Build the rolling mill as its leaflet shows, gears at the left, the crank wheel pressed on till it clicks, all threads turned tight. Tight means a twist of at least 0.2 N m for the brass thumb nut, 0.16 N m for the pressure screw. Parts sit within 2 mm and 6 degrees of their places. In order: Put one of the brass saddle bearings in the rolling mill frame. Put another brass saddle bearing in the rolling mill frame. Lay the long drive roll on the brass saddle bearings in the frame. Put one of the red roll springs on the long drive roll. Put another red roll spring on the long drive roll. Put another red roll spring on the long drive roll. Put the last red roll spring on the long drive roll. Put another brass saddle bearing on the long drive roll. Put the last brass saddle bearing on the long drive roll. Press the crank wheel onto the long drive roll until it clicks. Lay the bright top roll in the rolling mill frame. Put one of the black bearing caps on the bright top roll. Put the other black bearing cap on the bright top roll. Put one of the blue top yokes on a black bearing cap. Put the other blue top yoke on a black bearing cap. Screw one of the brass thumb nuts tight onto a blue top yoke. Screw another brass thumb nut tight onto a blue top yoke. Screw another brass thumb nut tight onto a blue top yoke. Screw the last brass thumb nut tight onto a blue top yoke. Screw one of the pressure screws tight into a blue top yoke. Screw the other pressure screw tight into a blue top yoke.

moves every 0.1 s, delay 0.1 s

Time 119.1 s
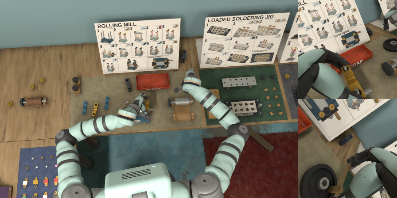C571 R555822384521598500502500600081t513490603i518588605m503589605e595777304 L498807345547588502507499400066t513500605i518421606m504421605e410787298

L499517499
L499513499
L499505499
hold
hold
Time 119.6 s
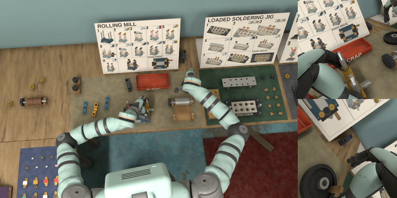C571 R555822384521598500502500600081t513490603i518588605m503589605e595777304 L498816345547588502507499400066t513500605i518421606m504421605e409791296

Lt502472499i499518500
hold
L498499499
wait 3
Lt501486501i499509501m500505500
Lt499500500i500500501m500501500
L499498499t500501500i500499500m500499500
Lt500501500i500499500m500498500
Lt500501500i500498500m500498500
Lt500502500i500497500m500497500
Lt499507499i500493499m500492500
hold
